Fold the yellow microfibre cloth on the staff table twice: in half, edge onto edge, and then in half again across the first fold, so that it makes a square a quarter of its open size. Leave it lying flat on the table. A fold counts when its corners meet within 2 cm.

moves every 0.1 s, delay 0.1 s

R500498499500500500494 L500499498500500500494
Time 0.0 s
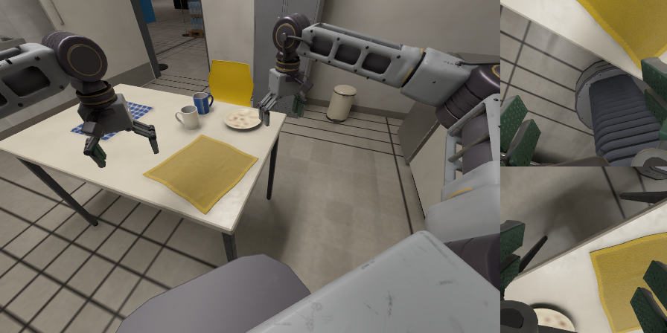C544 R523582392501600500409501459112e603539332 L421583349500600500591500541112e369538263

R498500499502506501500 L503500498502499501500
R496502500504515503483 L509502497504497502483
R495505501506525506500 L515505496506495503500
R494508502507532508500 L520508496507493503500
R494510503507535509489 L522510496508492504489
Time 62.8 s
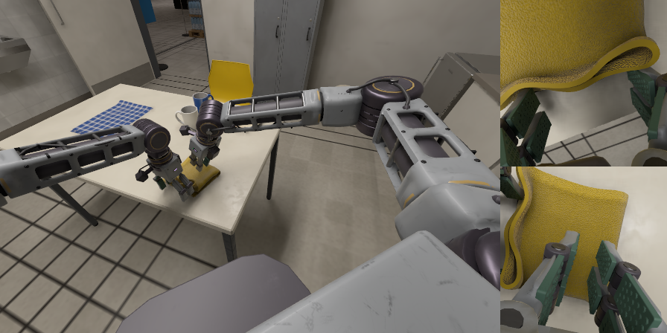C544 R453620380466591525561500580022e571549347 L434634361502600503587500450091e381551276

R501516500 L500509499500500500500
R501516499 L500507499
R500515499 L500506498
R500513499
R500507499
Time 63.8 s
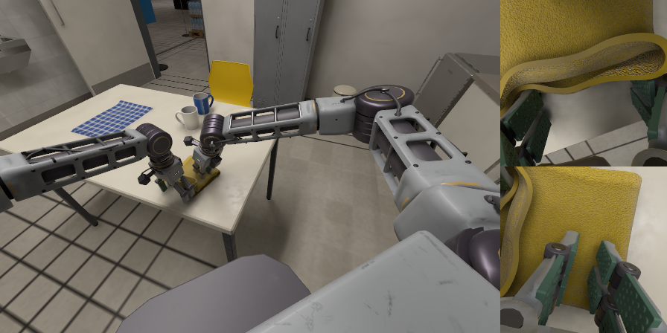C544 R454630381466591525560500580022e570554347 L434636362501600505587501451091e381553276

R504500505
hold
R502499502
R502493500
R501485500
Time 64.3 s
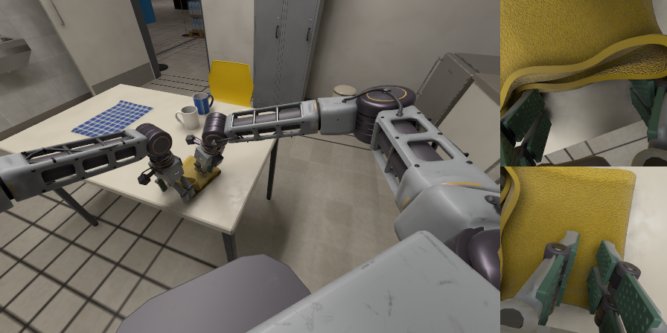C544 R455630382466591525560501580021e571554347 L434636362502600505587501451090e381553276

R499475499
R498471496e498486500
R498479497
R499491498
hold
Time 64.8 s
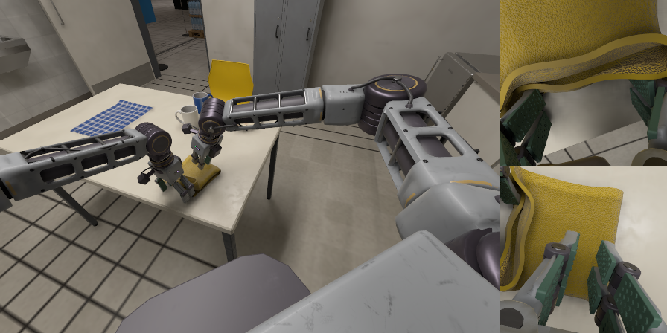C544 R455619381466591525561500580022e571548347 L434636362502600504587501451090e381553276

hold
L499502497499502500500
L498502497499505500500
L497502496499506500500
L497501496499506500500
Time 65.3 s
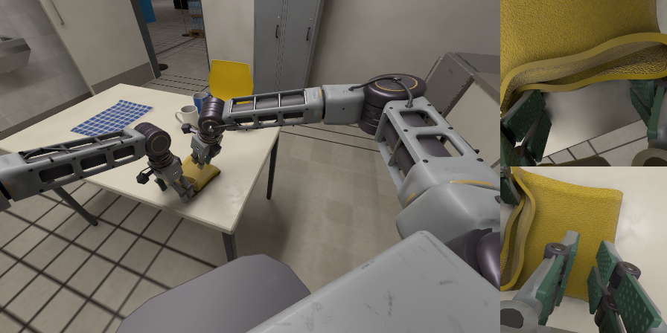C544 R455619381466591525561500580022e571548347 L434636362502600504585500447090e381553276

L498497497
L499493497
L498490496e500495501
L497488495e499493499
L494490492500501500500
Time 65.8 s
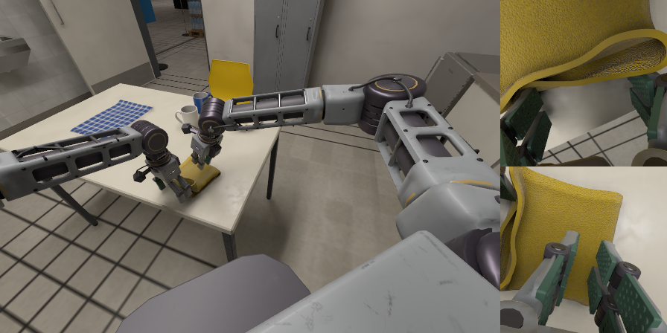C544 R455619381466591525561500580022e572549347 L433633360502600503583500444090e380552275

L491495487499502500500
L488497485500503500500
R500496499 L488496483500503500500
R500483499 L486491481501502499500
R499470499500500499513 L485484479503501498500
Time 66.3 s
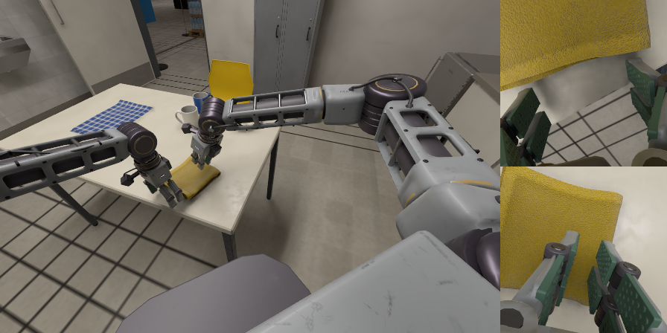C544 R455618381466591525561500580022e572548347 L428631353502600503580500440091e374550269

R492466500498500496500 L481475474504501497500e476488469
R484470501495500493533 L479469470504501497500
R476477502492500489500e452498505 L478467471504500497500
R472483502490500487522e442502503 L481468474503500497500
R469486499490500487500e436501499 L483466475503500497500
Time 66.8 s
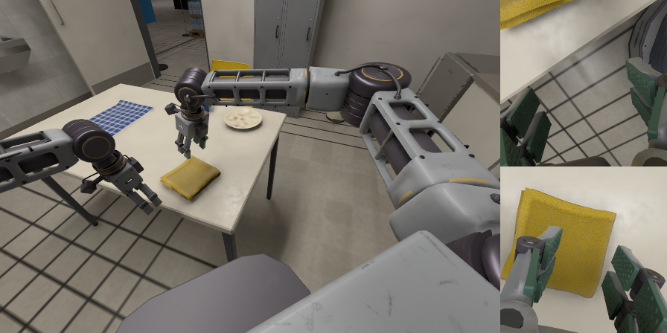C544 R446603383481597515561500580063e555544348 L416616339508599512580501440091e359543247

R469484497491499489518e437497494 L483462475503500497500
R469484494493499491500 L484458476504500497500
R469486493495499492500 L486458478504500496500
R472488492496499493504 L488462482504500497500
R479492493497499495500 L492471487502500498500
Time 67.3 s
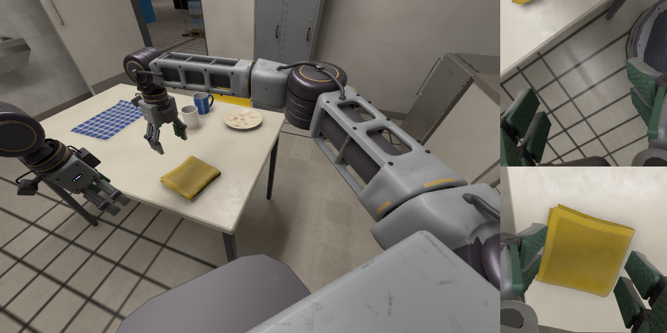C544 R430597381497600502559500581083e530542345 L409597328514597519580500440091e353540230

R488495495498499498500 L496481492501500499500
L500491497500500499500
hold
R502499500
hold
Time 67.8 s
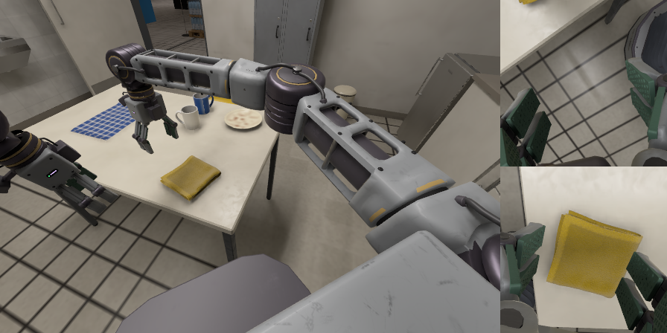C544 R426595380500600500558500581085e519542340 L407591325516597521580500440091e352540223

R504499500501500500496 L503503503499500501500
R510499503502501501500 L508510509498500502500
R517500507502501503491 L514519516497499503500
R523503509503501505500 L517526521496499504500e511499539
R525505508504501506489 L519531523495499504500e514500543
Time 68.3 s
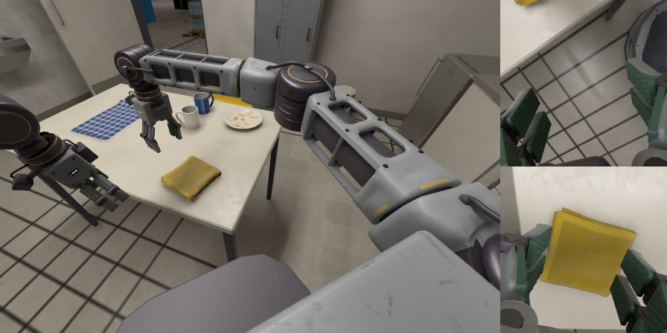C544 R431596382496600503559500581073e529542344 L412599332512598516580500440091e355540235

R526506507505501507500 L519532523495499504500e516504543
R527507505506501509482 L518533521495499504500e517509541
R530509502508501510500 L516533519495499504500e519508539
R531510498509501511476 L516531517496499503500
R532512495509500512500 L515530515497499503500
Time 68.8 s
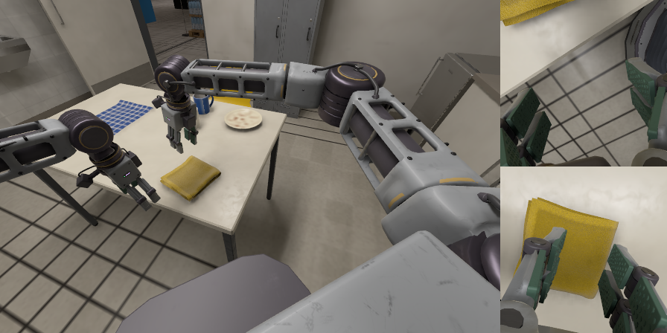C544 R444601384482597515561499579044e549543348 L419616342505600507581500442091e362542252

R528515492508500512483 L514530515497499503500
R522522491506500509500 L514533517497499503500
R513525492504500505500 L513532516497499502500
R504523495 L510526512498500502500
R499517496 L507516509
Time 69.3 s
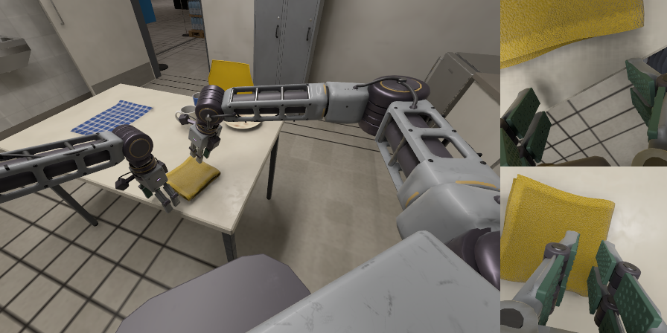C544 R455612381467591526561500579021e573549346 L426633351501600500582499443091e372549267

R498508497 L506506508e511504511
L506499507e508501508
L506493506502500499500e506499506
L505490505
L504488506502499498500
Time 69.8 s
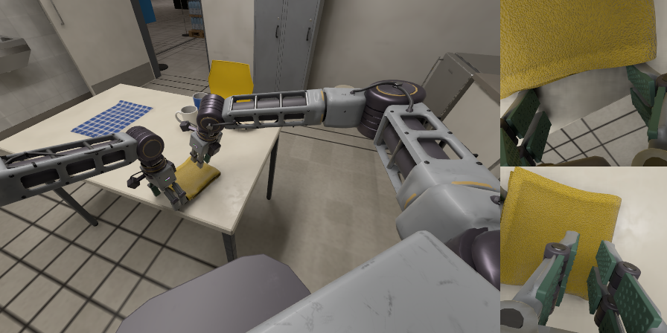C544 R455616380467591526561500579021e572551347 L430635355501600501582500443091e377551272

R500501499 L506490506502498498500
R500505498 L507492507501497499500
R499510497 L508495508501497500500
R499515497 L508500508500496500500
R499519497 L506506506500497500500
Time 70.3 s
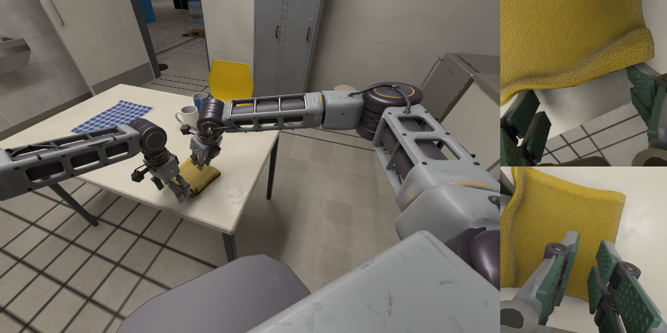C544 R454620380467591526561500579021e572552347 L433632359502600503584500446091e379551274

R499520498 L503510503
R499518498 L501511500
R500514498 L500510499
R501510499e496501501 L500507499
Re497499501 L500506498e504502502
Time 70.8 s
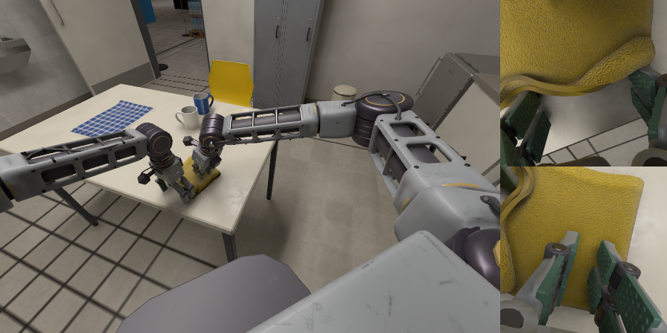C544 R454629379467591526561500579021e570556347 L435636362502600504585501448091e381553276

hold
R500499500 L501504497498500500496
hold
hold
R500499499
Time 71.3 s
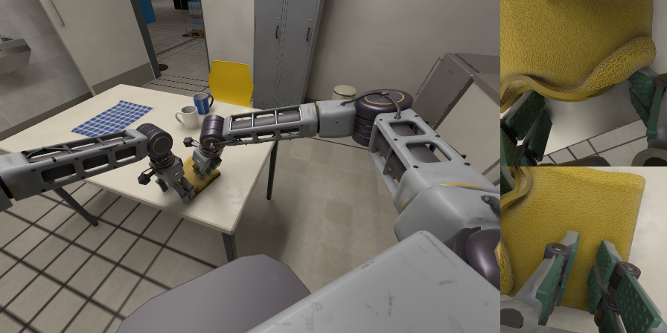C544 R454630379467591526561500579021e570556347 L435636362501600504586501448089e381552276

hold
hold
R501500501
R503500503
R504500504 L500504498
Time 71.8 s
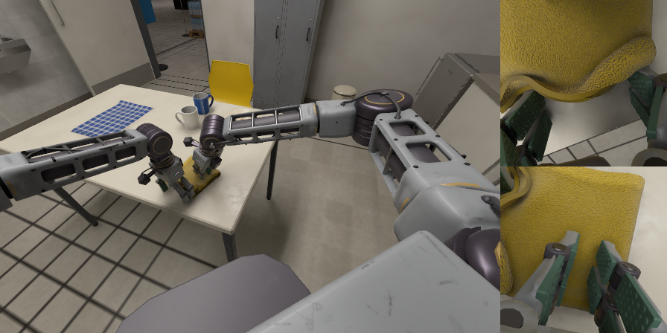C544 R454630380467591526561500579021e570556347 L435636362502600504586501448089e381552276

R504500505 L500504498499500500500
R504500505
R504499504
hold
R502499501
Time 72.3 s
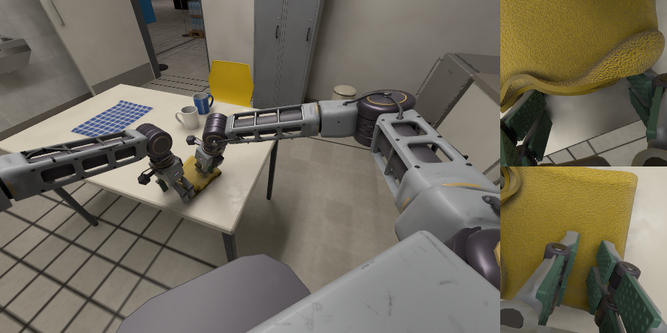C544 R456630382466591525561500579021e571556347 L435636362502600504586501448088e381553276

R502493501
R501485500
R499475498
R497470496
R497478497
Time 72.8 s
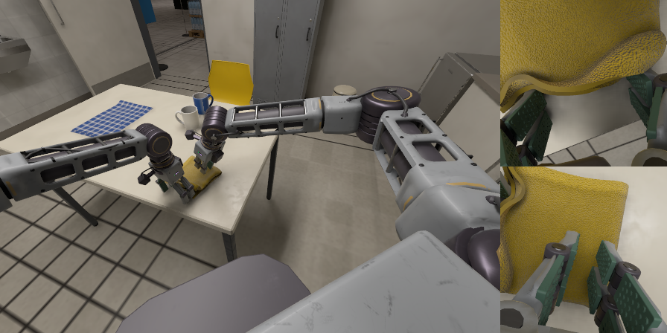C544 R456623381467591526561500579021e572554347 L435636361502600504586500448088e381553276

R499491498
hold
hold
L500498498
L500493497
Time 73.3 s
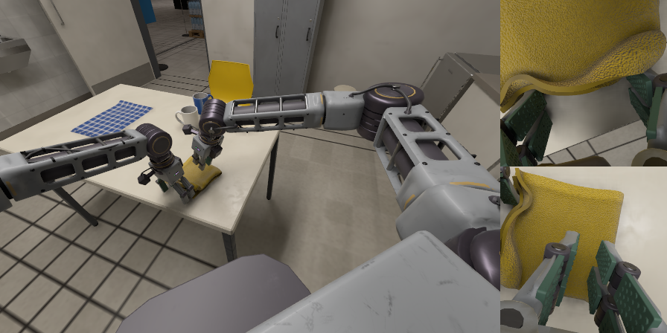C544 R455619381467591526561500579021e573552347 L435636361502600504586500448088e381553276

L498490495499502500500
L495488493499503500500
L492490490500505500500
L489494487500506500500
L487497484500505500500
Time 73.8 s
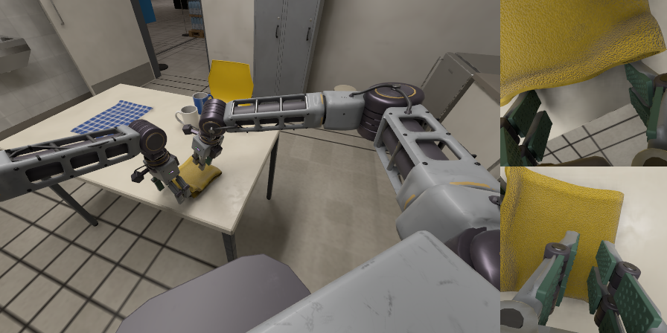C544 R455619381467591526561500579021e573552346 L432632358502600503582500443089e379551274

R499496499 L487497483500503500500
R500484499 L486492481501502499503
R499471499500500500509 L485484479502501498500e481493478
R494467500498500498500 L481475475503500498500e477487470
R489472501496500494524e475486504 L478470470504500497500e474488462
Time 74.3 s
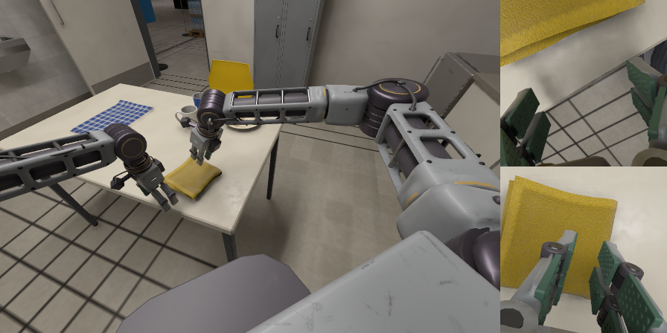C544 R455611381467591525561500579031e573550346 L425627348504600506580500440092e369548264

R479478503493500491500e457486505 L476466468504500497500e474491458
R471483503491500488528 L476465469503500497500e478490458
R468485501490499487500 L479464472503500497500
R469485498491499488521 L482462476503500497500
R469485495493499490500 L486461480504500497500
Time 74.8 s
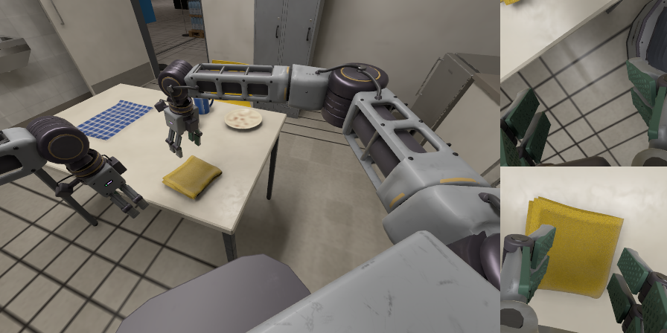C544 R442602383485598511560500580069e551544348 L413610333510599513580500440092e357542241

R469485493494499492500e441501488 L488462482504500497500
R471487492495499493506 L490464485504500497500
R476491493496499494500 L493470489503500497500
R483493495498499496500 L496479494502500498500
R493496498 L499489497
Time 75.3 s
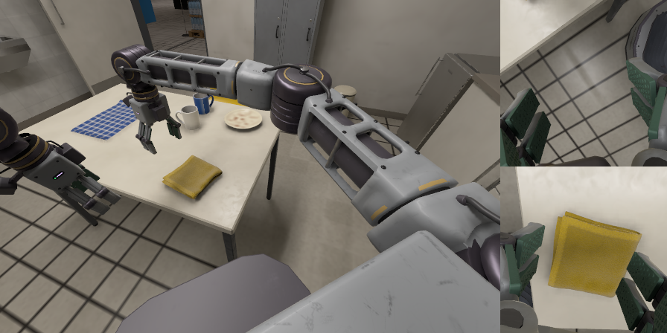C544 R426595380500600500558500581085e520542341 L407591325515597521580500440092e352540224

hold
hold
hold
hold
hold
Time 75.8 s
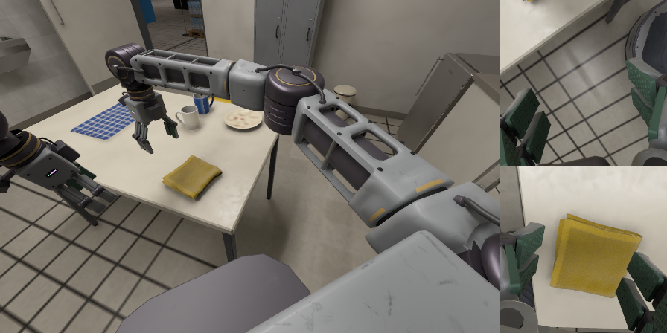C544 R425595380500600500559500581085e519542340 L407591325515597521580500440092e352540223

R502498498
hold
hold
hold
hold
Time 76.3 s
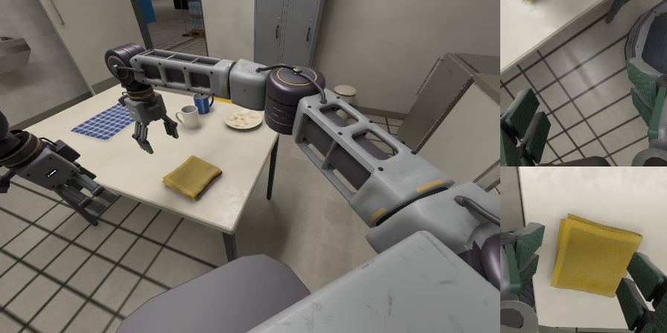C544 R426595380500600500559500581085e519542341 L407591325515597521580500440092e352540223

hold
hold
hold
hold
hold
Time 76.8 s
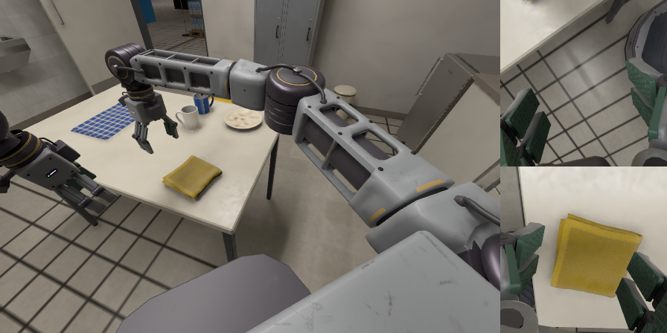C544 R426595380500600500559500581085e519542341 L407591325515597521580500440092e352540223

done
